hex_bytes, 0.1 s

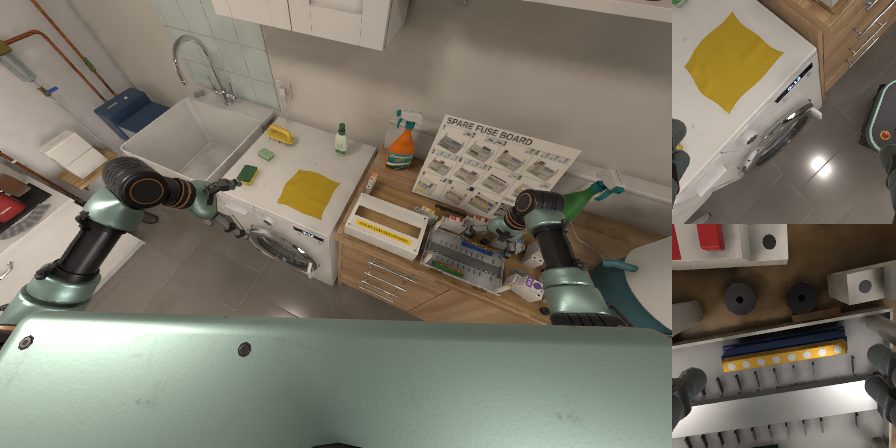R 502 699 311, -2 100 -3, 84 0 -54, 110, tips 0 -62 145, 12 64 147, -12 64 146. L -259 503 326, 33 88 34, 29 25 -92, 126, tips 0 75 145, 12 -74 147, -12 -74 147. Base. Camera 760, 0 87 49, 100 0 0

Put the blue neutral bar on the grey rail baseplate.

8008008008008008002058008008008008008008007F3806800800800800800800000800800800800800800800800800800800800
